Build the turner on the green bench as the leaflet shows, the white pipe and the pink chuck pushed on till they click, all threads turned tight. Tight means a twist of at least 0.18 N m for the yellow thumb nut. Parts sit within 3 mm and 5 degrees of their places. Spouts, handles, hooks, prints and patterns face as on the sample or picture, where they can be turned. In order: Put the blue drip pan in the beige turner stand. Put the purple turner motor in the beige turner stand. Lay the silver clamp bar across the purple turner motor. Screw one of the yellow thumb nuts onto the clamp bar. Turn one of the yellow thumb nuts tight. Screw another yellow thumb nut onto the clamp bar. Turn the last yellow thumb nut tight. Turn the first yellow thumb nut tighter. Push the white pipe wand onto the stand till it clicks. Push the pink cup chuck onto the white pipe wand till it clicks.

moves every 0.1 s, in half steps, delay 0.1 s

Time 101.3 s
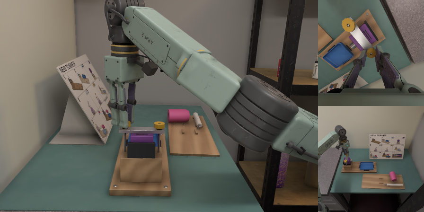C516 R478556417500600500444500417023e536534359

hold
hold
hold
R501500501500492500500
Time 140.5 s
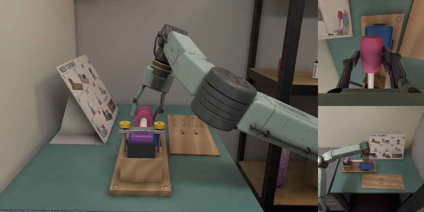C516 R488570466469595500595531504062e528534381

R500498500
R503488500
R511472500
R523456497
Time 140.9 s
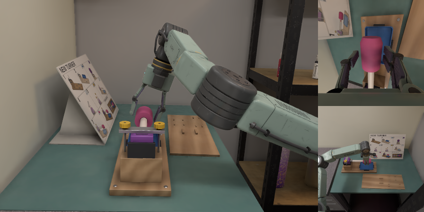C516 R488569466469595500595531504066e528533381

R531444492
R547442482
R558448477e517478480
R550464479
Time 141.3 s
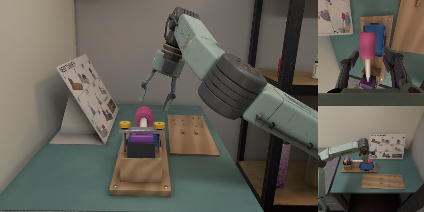C516 R496557464469595500595531504066e531528380

R534480486
R517490492
R509494494
R503498497
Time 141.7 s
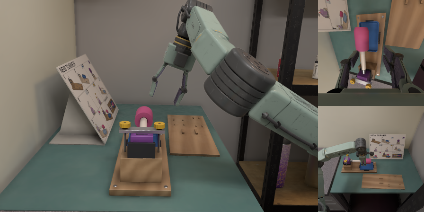C516 R503553461469595500595531504066e533525377

hold
hold
R500500500
hold
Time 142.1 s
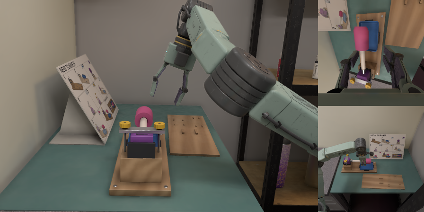C516 R503552461469595500595531504066e533525377

hold
hold
hold
hold
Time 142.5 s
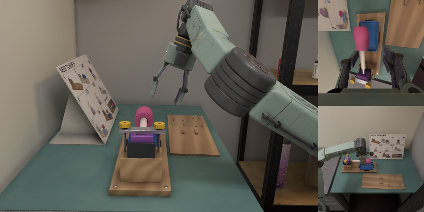C516 R503552461469595500595531504066e533525377

done
